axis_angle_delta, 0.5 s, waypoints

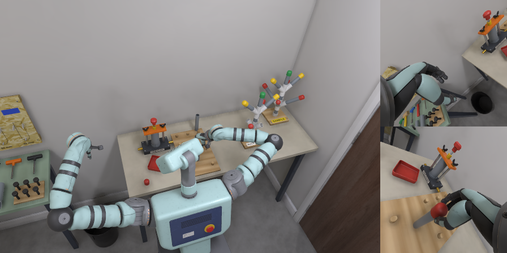R 481 -195 147, 1 5 -100, 88 48 3, 19, tips 11 24 104, 21 59 106, 4 52 104. L 419 383 361, 0 0 -100, -100 0 0, 40, tips 12 -13 105, 20 -66 106, 5 -65 105. Base. Camera -509 231 1417, 65 -24 -72, -31 -95 3

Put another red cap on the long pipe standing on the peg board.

right position: 0.0 -0.1 0.0; rotation: -0.42 0.76 0.49 0.2; gripper: 2.4; thumb: 0.0 -0.3 0.0; index: 0.1 0.3 0.0; middle: 0.0 0.3 0.0
left position: 0.0 0.0 0.0; rotation: -0.80 0.53 -0.28 0.3; gripper: 4.1; thumb: 0.0 0.0 0.0; index: 0.0 -0.1 0.0; middle: 0.0 0.0 0.0
base: 0.0 0.0 0.0
